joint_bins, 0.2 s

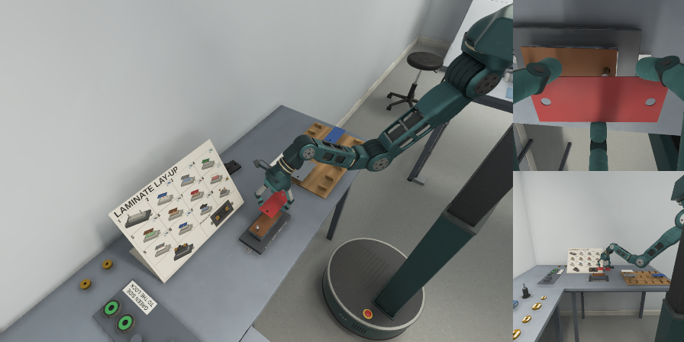R joints -58 31 83 10 -67 165, 365 481 116, 7 11 -99, -31 -94 -13, 77, tips 0 -46 152, 40 23 152, -42 24 153. Torso joints 811. Base. Camera -84 947 934, 52 -46 -72, -66 -75 -1

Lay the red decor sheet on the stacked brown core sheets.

122 158 70 124 138 134 108 128 128 128 128 128 128 128 128 128 128 128 128 128
